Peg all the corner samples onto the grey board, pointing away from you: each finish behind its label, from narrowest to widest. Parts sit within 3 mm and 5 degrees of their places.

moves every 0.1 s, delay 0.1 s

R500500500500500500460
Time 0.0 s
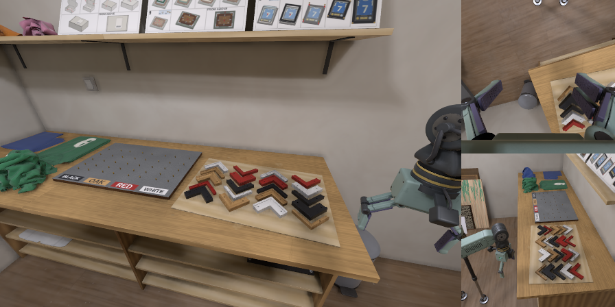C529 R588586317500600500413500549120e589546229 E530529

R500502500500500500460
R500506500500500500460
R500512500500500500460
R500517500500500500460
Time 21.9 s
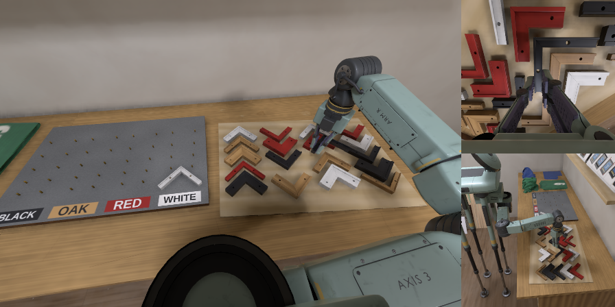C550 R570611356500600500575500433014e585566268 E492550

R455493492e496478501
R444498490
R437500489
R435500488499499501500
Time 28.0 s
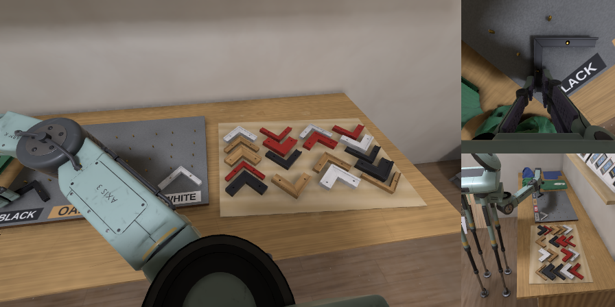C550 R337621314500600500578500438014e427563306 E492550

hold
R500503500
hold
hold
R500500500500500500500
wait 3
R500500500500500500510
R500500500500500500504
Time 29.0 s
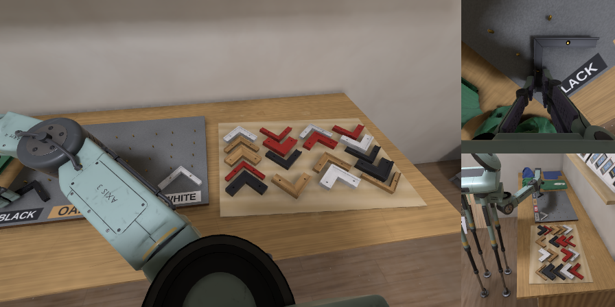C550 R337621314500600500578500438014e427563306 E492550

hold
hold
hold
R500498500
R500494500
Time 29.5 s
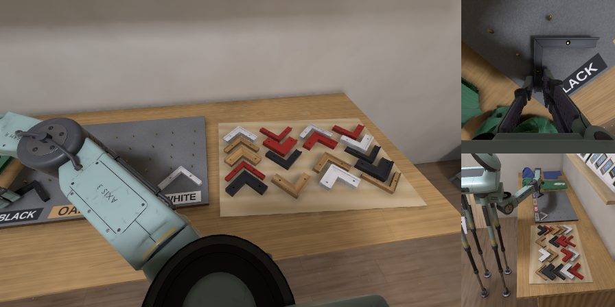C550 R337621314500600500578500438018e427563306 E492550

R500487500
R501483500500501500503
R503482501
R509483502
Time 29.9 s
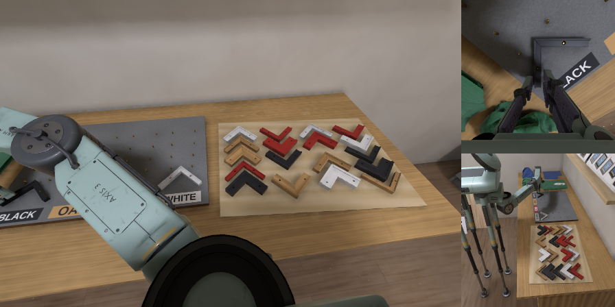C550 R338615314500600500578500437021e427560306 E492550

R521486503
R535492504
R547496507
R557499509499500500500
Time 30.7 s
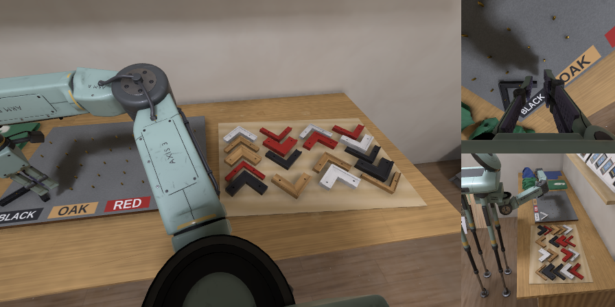C550 R377611319499600501577501437021e467550331 E492550

R566501509499501499500
R567500510e565497511
R565500509
R565500509
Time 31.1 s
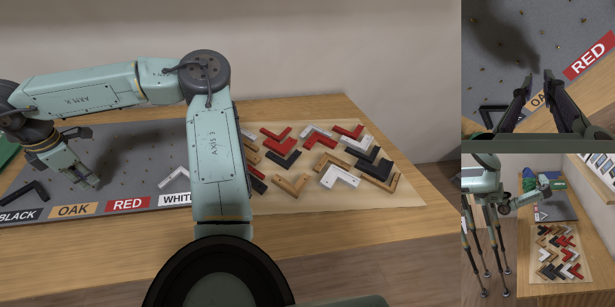C550 R405611323499600501577501436021e495548336 E492550

R565500509
R565500510499501499500
R565501510e565504486
R566501510e565507481
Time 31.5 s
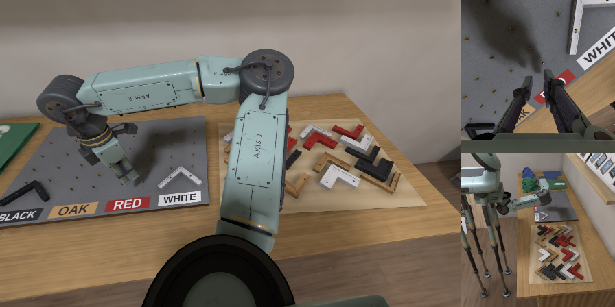C550 R431611327499600500576501435021e522547332 E492550

R566500509500501499500e564509476
R566500509
R566500510
R565500510
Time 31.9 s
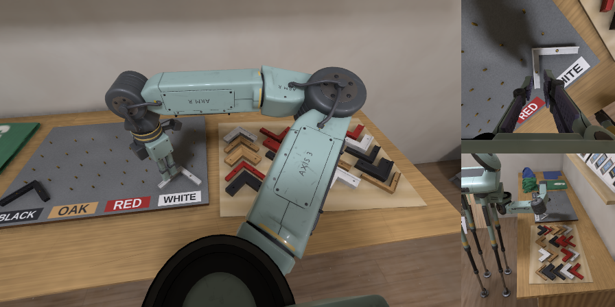C550 R458611331499600501575501434021e549551320 E492550

R566500510499501499500
R565501509e548516455
R561503509e541518456
R557507508e534517458
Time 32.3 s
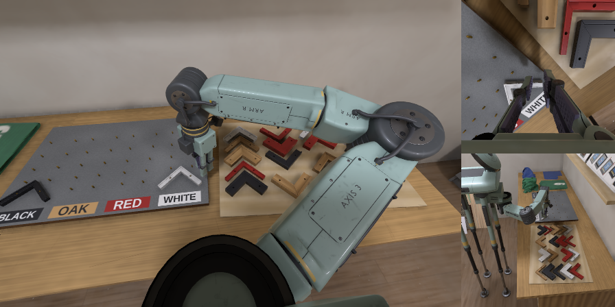C550 R485611334499600500575500434021e569557301 E492550

R546510507e525515466
R531512505
R517513504
R508512502
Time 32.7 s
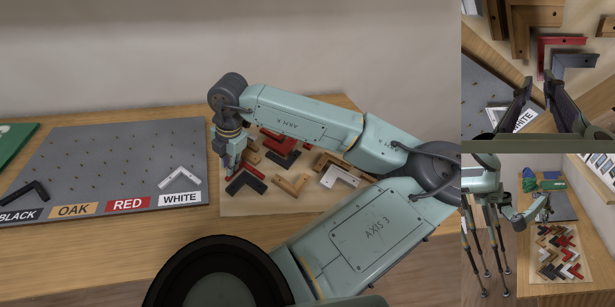C550 R499616336500600499575500434021e577563290 E492550

R503509501
R501507500
R499504500
hold
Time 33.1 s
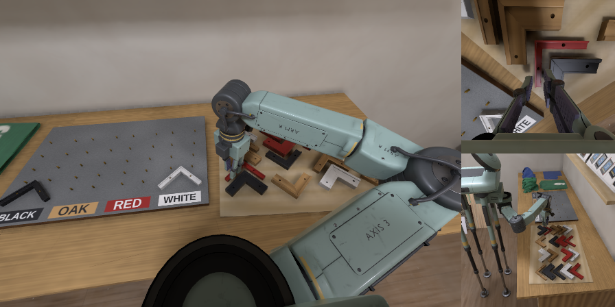C550 R500619337500600500575500434021e577564290 E492550

hold
R500500500500501500500
hold
hold
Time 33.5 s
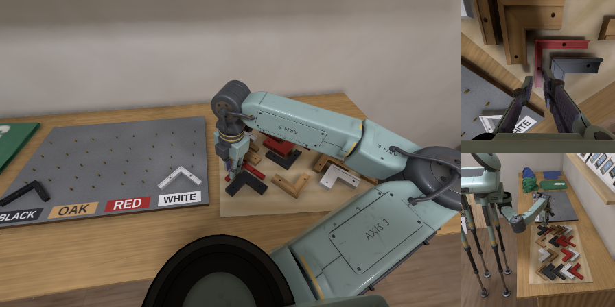C550 R500619337500600500574500433021e577564290 E492550

R500502499
R499505498
R499509498
R499511499
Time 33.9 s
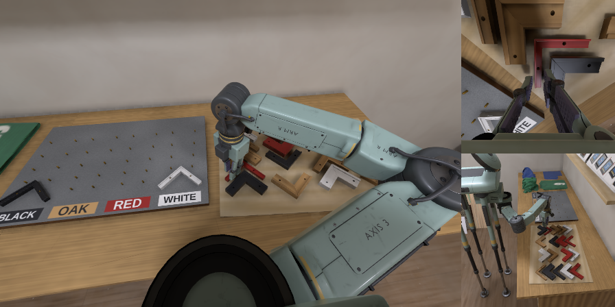C550 R500621336500600500574500433021e578565290 E492550

R500510500
R500508500
R500505500
R500503500501500500487
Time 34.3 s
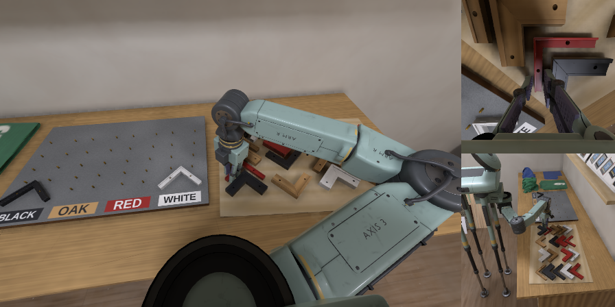C550 R500625336500600500574500433021e578567290 E492550

hold
hold
hold
hold
hold
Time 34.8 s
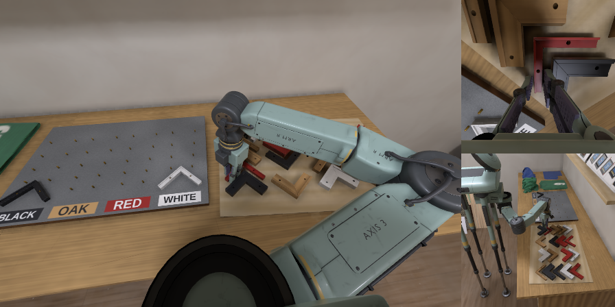C550 R500625336500600500574500433021e578567290 E492550

hold
hold
hold
hold
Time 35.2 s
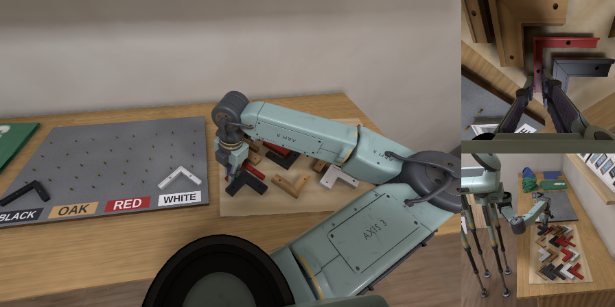C550 R500625336500600500574500433014e578567290 E492550

R500499500
R500495500
R500490500
R500483500
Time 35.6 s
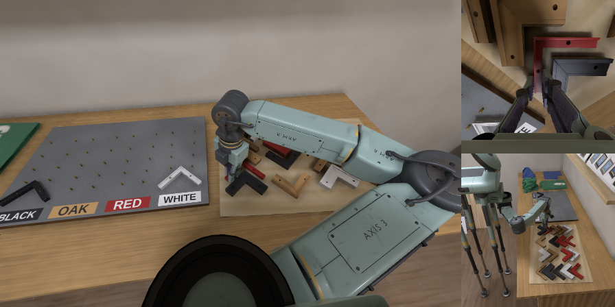C550 R500623336500600501574500433014e578566290 E492550

R500478499
R497476499
R493476499
R481481498
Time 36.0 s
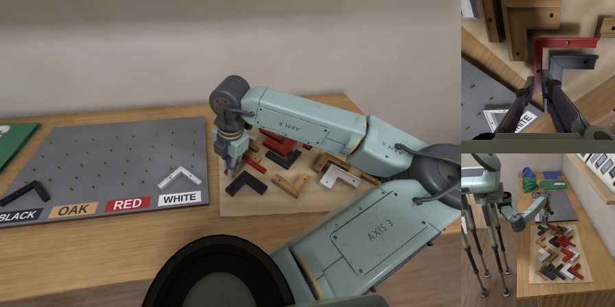C550 R498613336500600501574501433014e577561290 E492550

R469487496
R452493493499499500500e474488538
R441498491499498500500e465488546
R433500489e453486551
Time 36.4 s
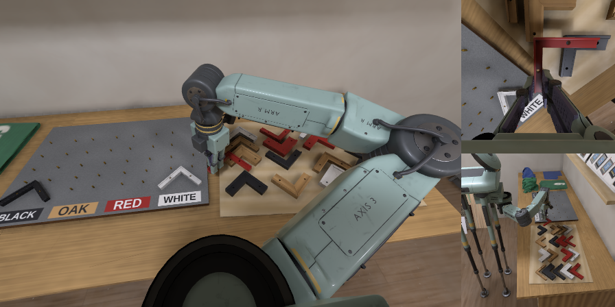C550 R480610333501600500575499434014e566555305 E492550

R431500489500499501500e448484547
R430500489501498501500e442488545
R430500490
R428500489500498501500
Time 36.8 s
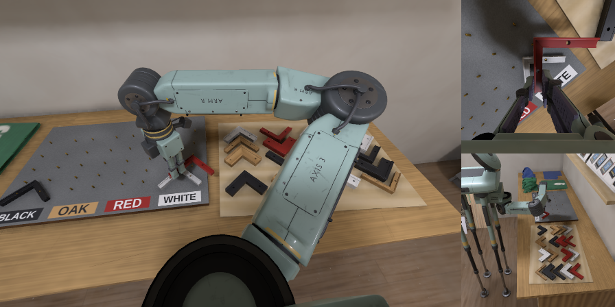C550 R452610329501600500577500436014e541549324 E492550

R429501489
R433502490500499501500
R437504491500499501500e437501517
R447508492
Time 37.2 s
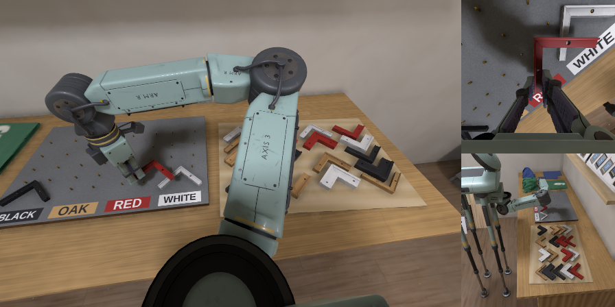C550 R423610324501600499578499437014e513546334 E492550

R461511495501499501500
R477512498
R489511499
R496510500
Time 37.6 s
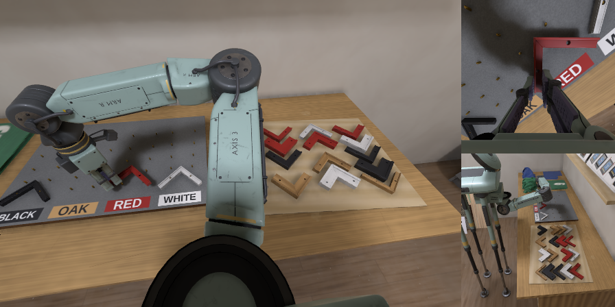C550 R412615322500600500578500438014e501548336 E492550

R499507500
R500504500
R501502501
hold
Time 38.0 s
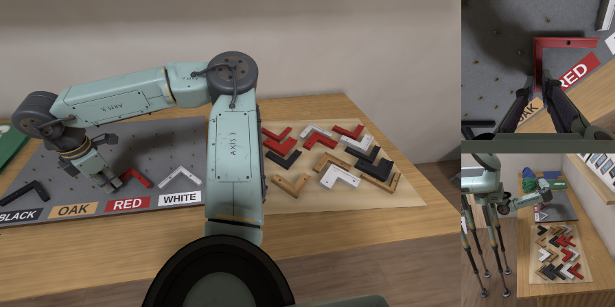C550 R411617322500600500578500438014e501549336 E492550

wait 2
R500501500
R500503500
R500504500500499500500
R500505500
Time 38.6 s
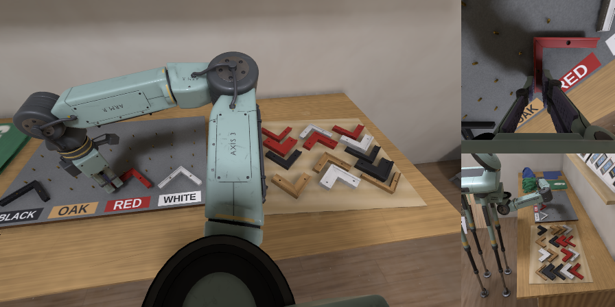C550 R412618323500600500578500438014e501549337 E492550

R500505500
R500505500
R500505500
R500505500
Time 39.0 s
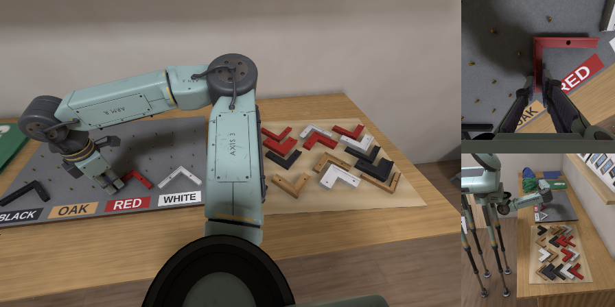C550 R412620323500600500579500439014e501550337 E492550

R500505500
R501504500
R501503500
hold
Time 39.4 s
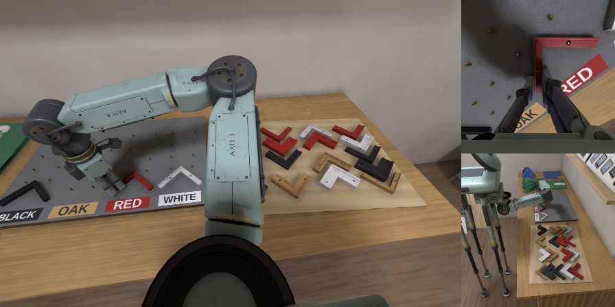C550 R412621323500600500579500439014e501551337 E492550

hold
R500500500
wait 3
R500500500500500500510
R500500500500500500504
hold
hold
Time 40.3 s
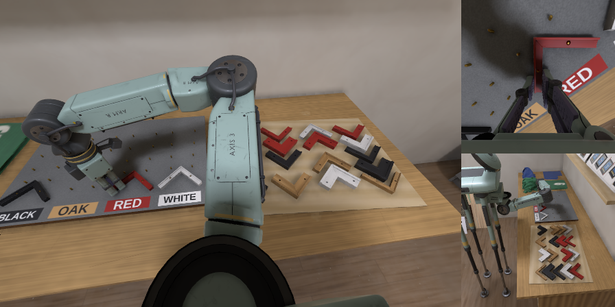C550 R412621323500600500579500439018e501551337 E492550

R500499500
R500497500
R500493500
R500487500
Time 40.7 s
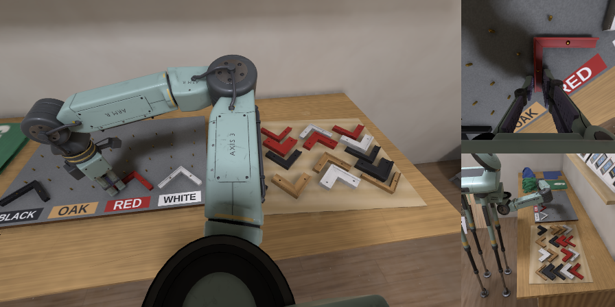C550 R412620323500600500579500439018e501550337 E492550

R501483501500500500507
R503481502500498500500
R510484504500494500500
R520487509500488500500
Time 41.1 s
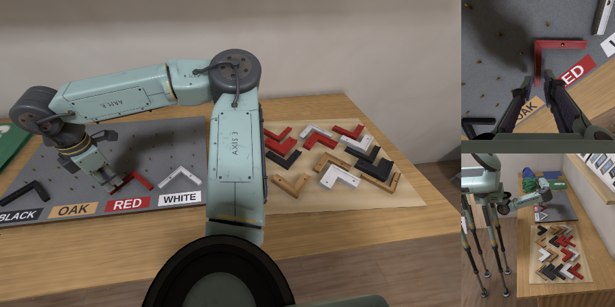C550 R413613323500600500581500442025e503547336 E492550

R533492515500481500500
R546496521499472500500
R556499526500466499500
R560500528500463500500e559521488
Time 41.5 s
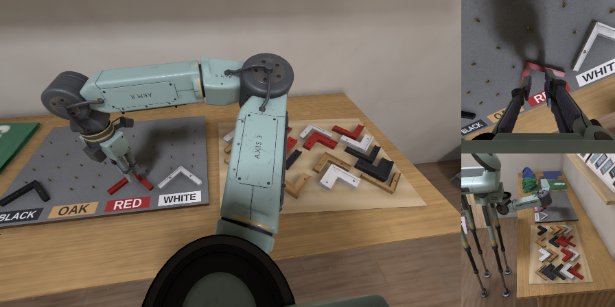C550 R431611331500600500597500474025e522550333 E492550

R563501529500461500500e559524484
R564501529500461499500e556524480
R562500529500462499500
R562500528500461499500
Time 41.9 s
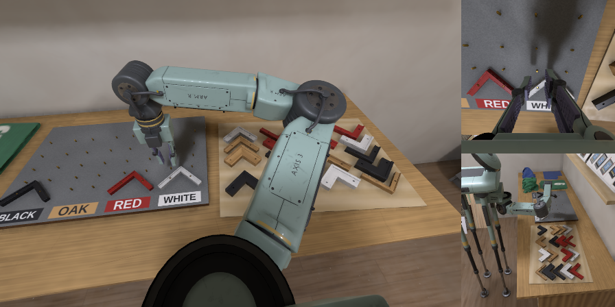C550 R457611343499600500596501528025e545560325 E492550

R564501530500460499500
R563501529501461500500e538504468
R563500529501461500500e533499468
R564499529501460499500e528499470
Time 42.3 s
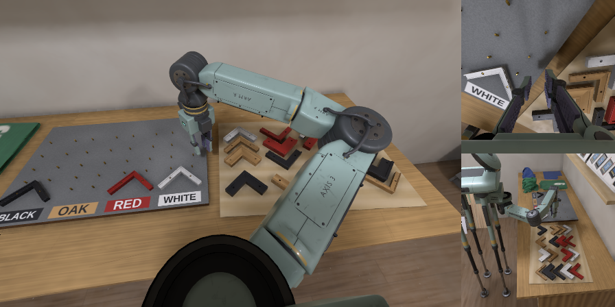C550 R483611355499600500566501575025e562564312 E492550

R563500529500460499500e523496472
R563501530500461499500e519499476
R562500529501461499500e515505481
R564500529501460500500e512500483
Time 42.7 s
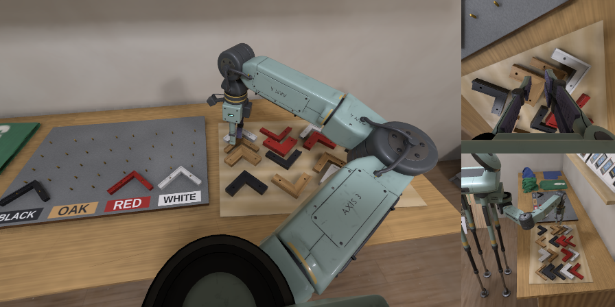C550 R509611367500600500517500599025e570565302 E492550

R564500529500460500500e508493486
R562499529501461499500e504496493
R561501529501461499500
R559504528501463499500
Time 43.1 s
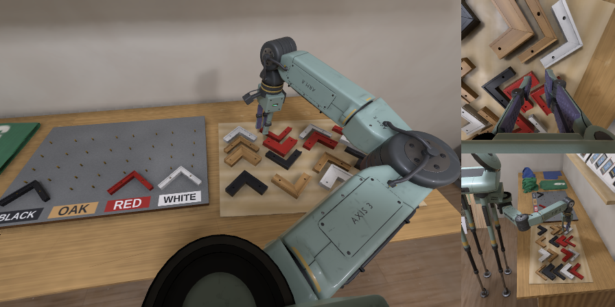C550 R536611379499600499462500592025e573565298 E492550

R553507525501467499500
R542510520501473499500
R529512515501481499500
R516513510501488499500
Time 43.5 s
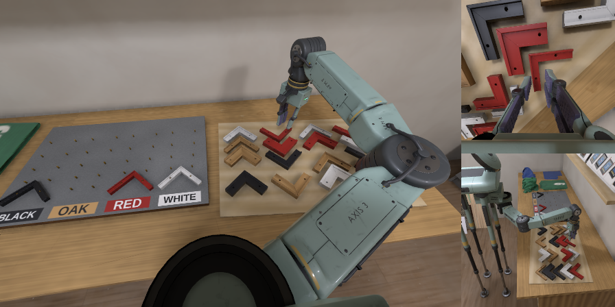C550 R554615387499600500430500571025e572567300 E492550

R506512505501494499500
R501509502
R500506501
R499504500500500500500
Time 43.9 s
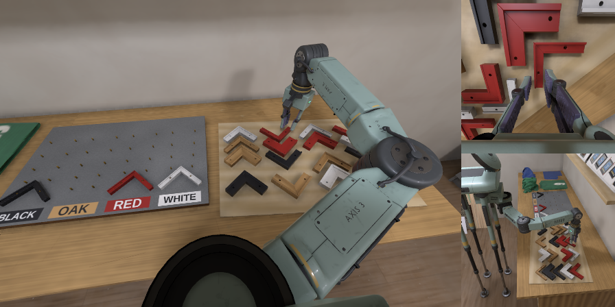C550 R556619389500600500426500567025e572569300 E492550

R499502500
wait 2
R500502500
R500505501
R500509501
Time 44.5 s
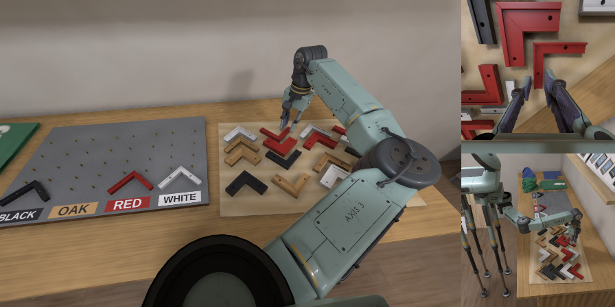C550 R556620389500600500426500567025e572570300 E492550

R500511500
R500511500
R500509500
R500505500
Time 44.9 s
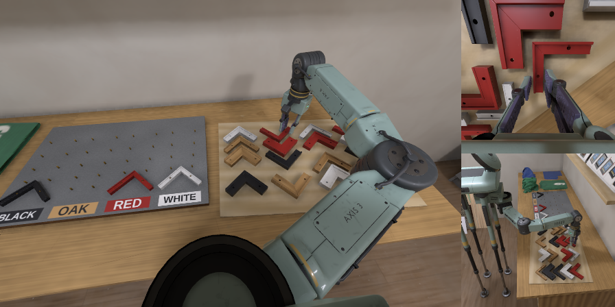C550 R556624389500600500426500567025e573572300 E492550

R500503500500500500486
hold
hold
hold
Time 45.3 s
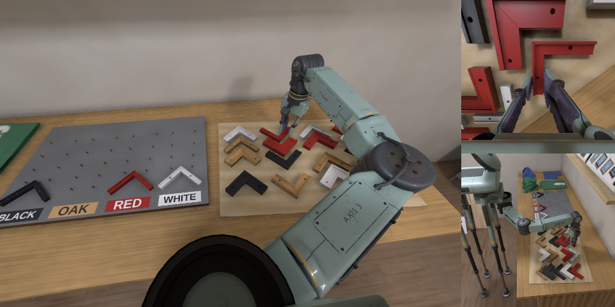C550 R556625389500600500426500567019e573572300 E492550

hold
hold
R500499500
R500495500
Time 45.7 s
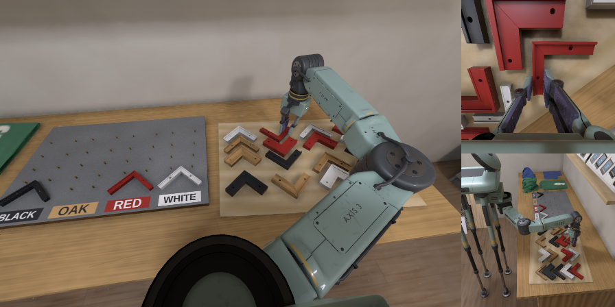C550 R556625389500600500426500567019e573572300 E492550

R500490500
R500483500
R500478500
R497474499500501500500
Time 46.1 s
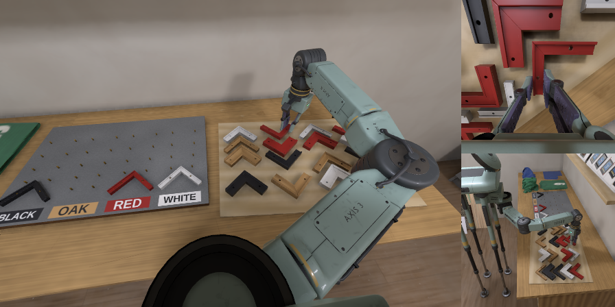C550 R556619389500600500426500567019e572569300 E492550

R493475497500504500500
R483481494499510500500
R472486490499517500500
R457493484500526500500
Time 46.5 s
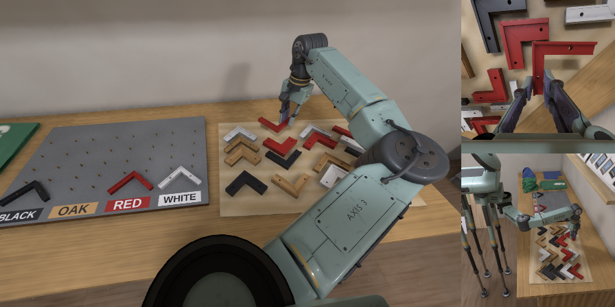C550 R549610387500600500436500577019e572565300 E492550

R447497480500533500500
R441500478500536501500
R437500477499538501500
R436500477499539501500
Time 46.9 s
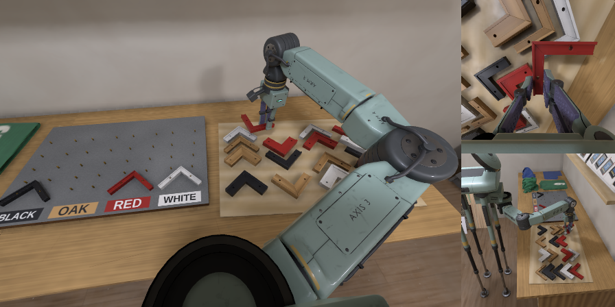C550 R526610378501600500480500598019e571562300 E492550

R436500477499539501500
R436500476500539501500
R436500476500539501500
R437500477500539501500e478487521
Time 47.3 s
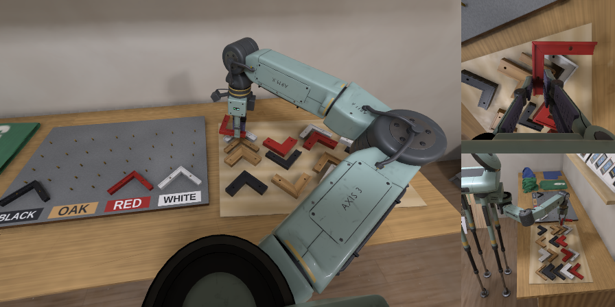C550 R500609368501600500534499594019e565556306 E492550

R435501477499540501500e474487524
R436500477500539501500e470485524
R437500477500539501500
R436500477500540501500
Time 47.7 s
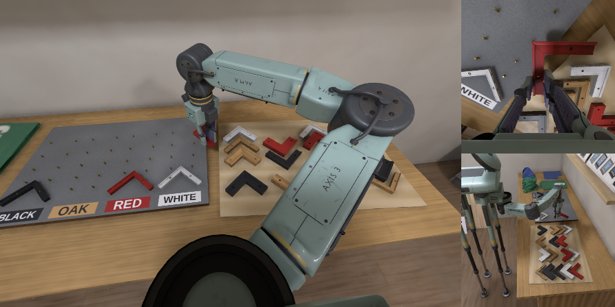C550 R473610358500600500579500561019e553550316 E492550

R436500477500540501500e459494528
R436499476500539500500e456500529
R436500476500540501500e451508530
R436500477500540501500e449500524
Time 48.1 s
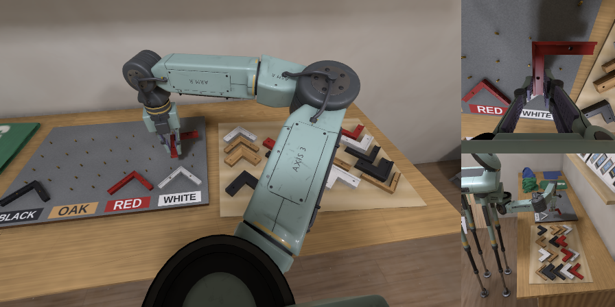C550 R447610349501600500599499510019e535548327 E492550

R436500477500540501500e445497520
R438501478500538500500e444504519
R444505479500535500500e448505514
R453509483500530501500e456501508
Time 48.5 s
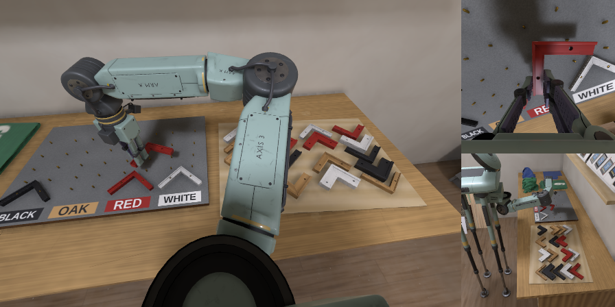C550 R422611339501600500590499457019e511549335 E492550

R466510488500522501500e469498503
R480510493500513501500e482501502
R491511497500506501500e492504502
R498509499e498503501
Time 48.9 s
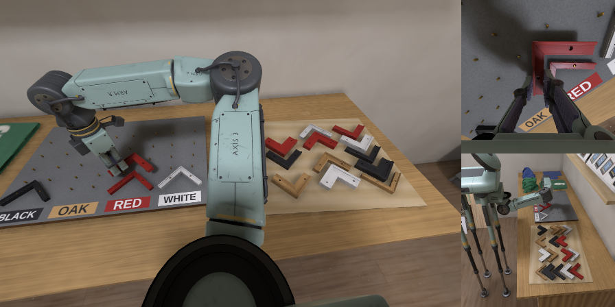C550 R411615336500600500579500439019e502549336 E492550

R500507500500501500500e499503501
R500504500e499502501
Re500502501
R500501500
